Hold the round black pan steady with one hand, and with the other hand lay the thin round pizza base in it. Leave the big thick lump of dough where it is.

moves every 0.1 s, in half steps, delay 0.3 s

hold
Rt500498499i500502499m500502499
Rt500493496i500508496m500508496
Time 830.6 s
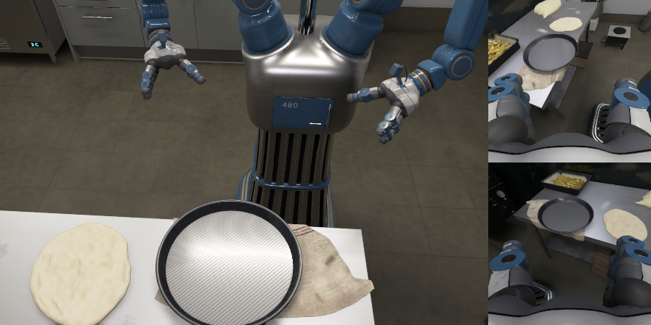C548 R455665467528542414404505471114t500428616i515570617m485570617e455567526 L576664437417546469467504594115t500572616i515429617m485429617e628570487

Rt500486490i500515491m500515491
Rt500483486i500518487m500518487
Rt500485487i500514488m500514488
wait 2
Rt500498498
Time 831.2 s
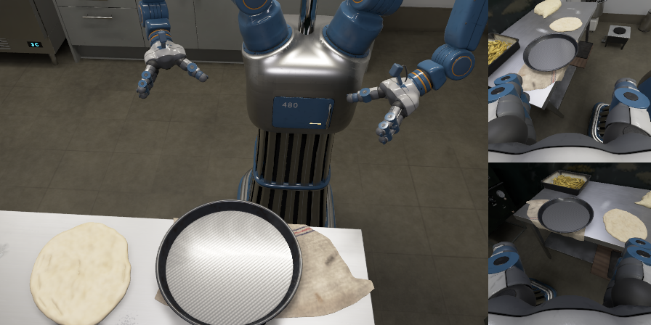C548 R455665467528542414404505471114t500418609i515582611m485582611e455567526 L576664437417546469467504594115t500572616i515429617m485429617e628570487

Li500501500m500501500
R499502497 L497502497502498501500t500495500i500506500m500506500
R497506492502502501500 L495504491504496500500t500488500i500512500m500512500
R492512482502506501500 L488510482510490497500t500488500i500512500m500512500
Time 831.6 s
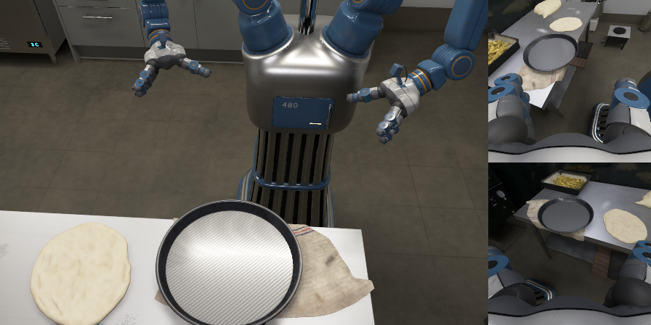C548 R455665467528542414404505471114t500408600i515588606m485588606e455567526 L576664437417546469467504594115t500572616i515429617m485429617e628570487

R488518471502510501500 L481518471515484495500t500489499i500511499m500511499
R481526460506514502500 L475522460519480495500t500490499i500511499m500511499
R479532451506516500500 L471524454523476496500t500489500i500511500m500511500
R477536445506518500500 L470526451524476494500t500488500i500512500m500512500
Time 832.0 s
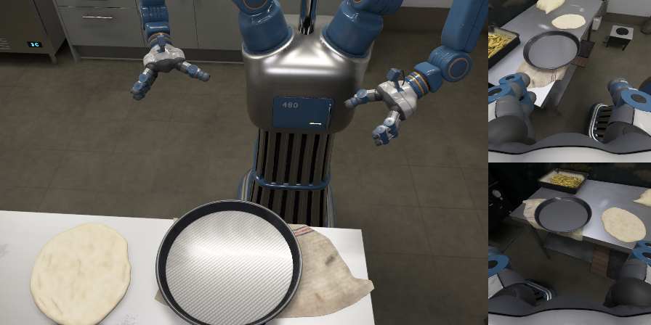C548 R454667465525543414404505474114t500408600i515588606m485588606e454568525 L574666434419549467462499592098t500561616i515441618m485441618e627571486

R476536443507520503500 L472526452524476494500t500488500i500512500m500512500
R474536442507520503500 L471526454524474494500t500488500i500512500m500512500
R476538443507520503500 L471526454524474494500t500488500i500512500m500512500
R476538443507520503500 L470526451524476494500t500488500i500512500m500512500
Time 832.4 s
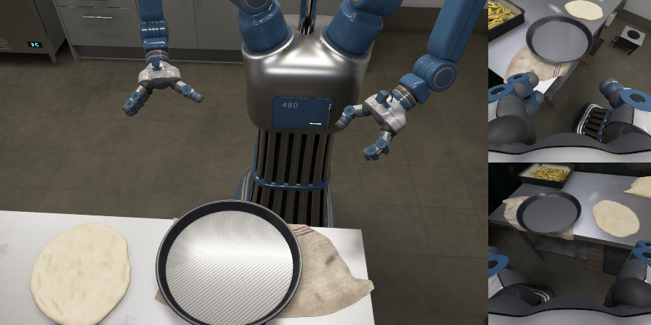C548 R449675453514548413401506487114t500408600i515588606m485588606e449573519 L568672423427558463446486583074t500549616i515453617m485453617e622573479

R474538442507520503500 L470526451524476494500t500490500
R474538440507520503500 L469524453522474494500t500493498i500506499m500506499
R476536443507520503500 L471524454522474494500t500498500i500502500m500502500
R475536445508520501500 L472526452524476494500t500496499i500503499m500503499
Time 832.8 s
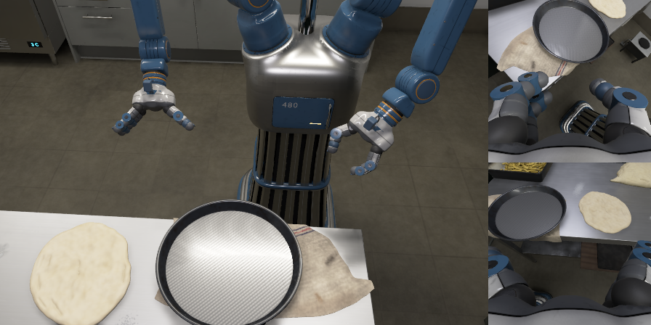C548 R444682442502552415400504500114t500408600i515588606m485588606e445580510 L562677414436566462433475570052t500538616i515464618m485464618e615576472

R474538442506520500500 L470526451524476494500t500489496i500509497m500509497
R474538440506520502500e506536448 L470526451524474494500t500498500i500502500m500502500
R476538443507520503500e511536446 L469526453526474495500t500496499i500503499m500503499
R477538445507520503500e535528430 L470524456523474496500t500493497i500507498m500507498
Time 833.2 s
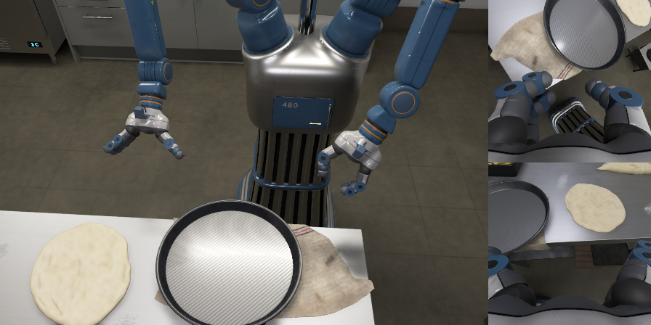C548 R438692427487558419402503517114t500408600i515588606m485588606e445587498 L554684402448577464419467548039t500531615i515469617m485469617e605580465

R475538449508520501500e576522401 L474524457521476496500t500503501i500499501m500499501
R475536449508518501500e617526381 L477526461521476496500t500504502
R473534444507518503500e636544382 L477530465521476496500
R468532444507520505500e630562401 L479536472521478496500i500497501m500497501
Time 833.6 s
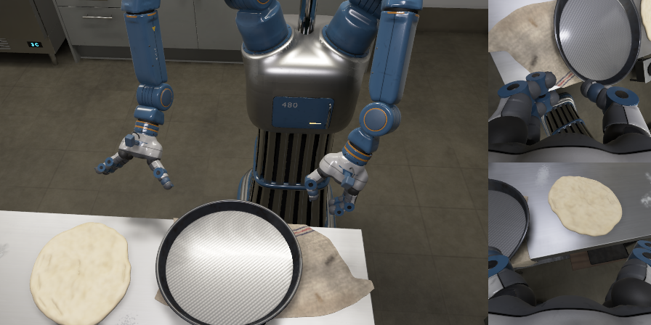C548 R432701414475562425405500532114t500408600i515588606m485588606e448595485 L547690391457585470410464526027t500524613i515475615m485475615e582586460

R466532445505520504500e610574425 L481540482521478496500
R470530451505518504500e577574449 L481544488521478496500
R474526462506516502500e547562469 L484546491519478495500
R479520472504514501500e526546483 L487540495517482496500
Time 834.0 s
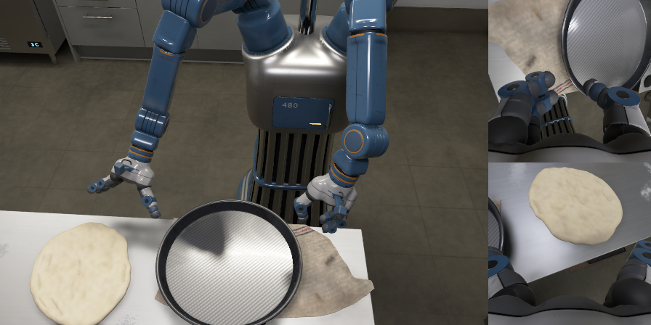C548 R425710402464565433411497545114t500408600i515588606m485588606e474605461 L542697384465591478407465504035t500529616i515472617m485472617e565598457

R487514484504508501500e513532490 L492528499512488498500
R494508493502504501500 L496516500504492500500
R498502499
L500498500500500500500
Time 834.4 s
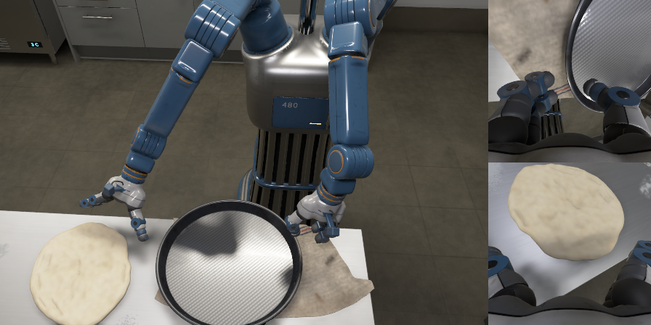C548 R420715394457567440416494554114t500408600i515588606m485588606e485618453 L539707382471595487406469486035t500530616i515472617m485472617e558611454

hold
hold
hold
hold
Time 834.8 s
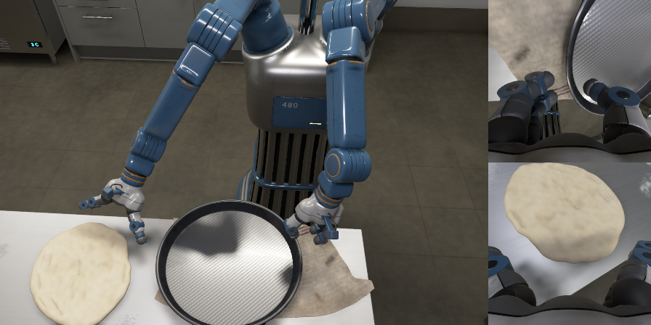C548 R420716393456567440417493555114t500408600i515588606m485588606e486620452 L538708382471595487406469483035t500530616i515472617m485472617e557614454

R499498502
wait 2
R493506497 L498508499t500498500i500502500m500502500
R484514491500502500500 L493520497i500501500m500501500
R476526486e493544495 L486534497t500491497i500507498m500507498
R471534480500502500500e498560495 L483542495t500496500i500504500m500504500
R478532485 L485540494t500496500i500504500m500504500
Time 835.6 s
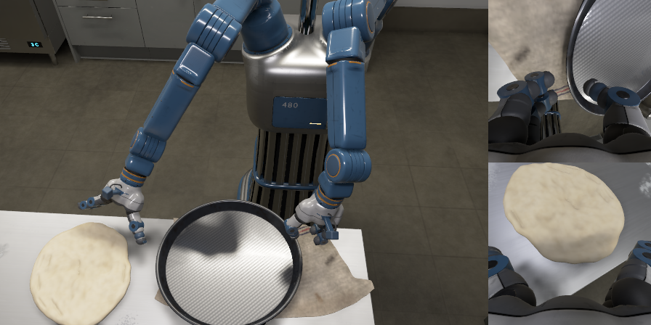C548 R419716393456567440417493555114t500408600i515588606m485588606e485621452 L538709382471595487406469483035t500529616i515472617m485472617e558615454

R488526493 L489534496t500498501i500503501m500503501
R494518498 L493526497t500497501i500504501m500504501
R500516500 L494522500t500496500i500504500m500504500
R500510500e514518497 Lt500496500i500505500m500505500e501510498
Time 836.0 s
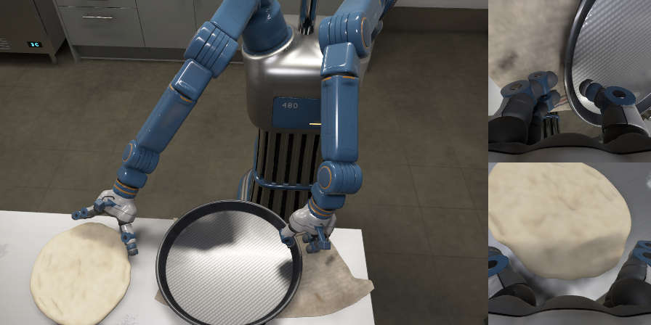C548 R414723389455567441417493556114t500408600i515588606m485588606e483631452 L535717381471595488406469483026t500524615i515476617m485476617e557623452

Re514514497 Lt500495500i500506500m500506500
Rm499503496 L500498500t500495500i500505500m500505500
Lt500495500i500506500m500506500
Rm499504496 Lt500495500i500507502m500507502
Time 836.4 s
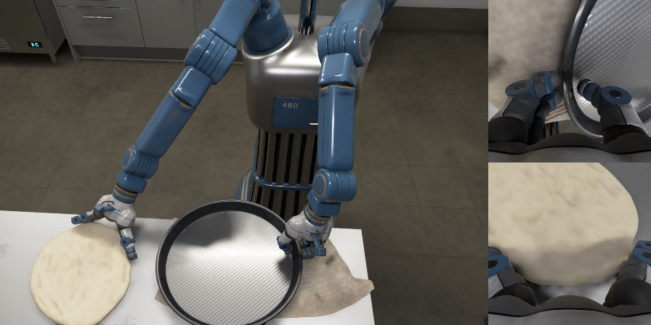C548 R413726389455567441417493556114t500408600i515588606m485589605e483636452 L534722380471595488406469483019t500521616i515480617m485480617e557628452

Rm499504495 Lt500495500i500507502m500507502
R501502503t500503503i500500499m499499499 Lt500495500i500508500m500508500
R501504503t500505504i500499500m499497502 Lt500495500i500508499m500508499
R500506500t500509508i500495504m499493506 Lt500499499i500504499m500505499
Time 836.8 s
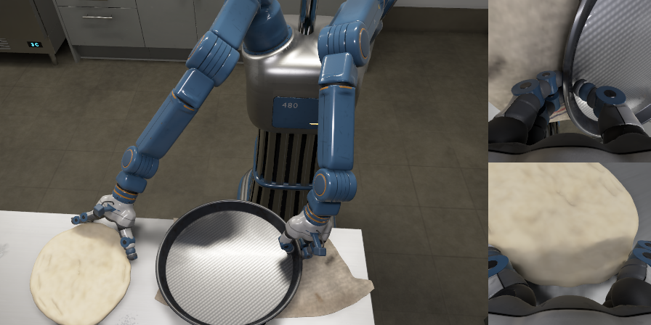C548 R413726389455567441417493556114t500408600i515588606m486590604e484636452 L534722380471595487406469483008t500516616i515485619m485485619e557628452

R500506500t500512510i500493505m499490507 Lt500490493i500511495m500510495
Rt500515511i500491506m499488509 Lt500481486i500520489m500519489
Rt500518512i500490505m499486509 Lt500477481i500524485m500524485
Rt500522513i500486506m499482510 L498500499m500522486
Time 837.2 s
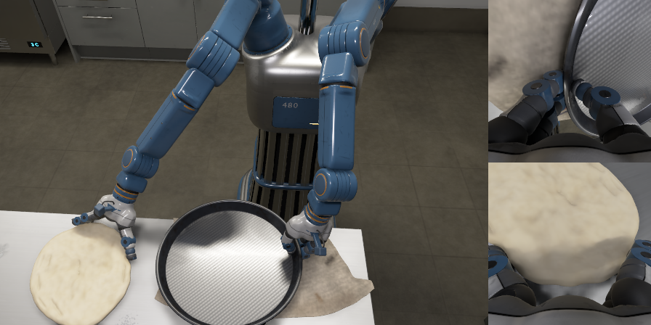C548 R413726389455567441417494556114t500411603i515585608m485589605e484636452 L534722380471595487406469483002t500513617i515488621m485488621e557628452

Rt500517510i500491503m498485508
R496514500502502501500t500518510i500491503m498483508
Rt500513507i500497500m498487506
R495514502t500511506i500501499m498489505
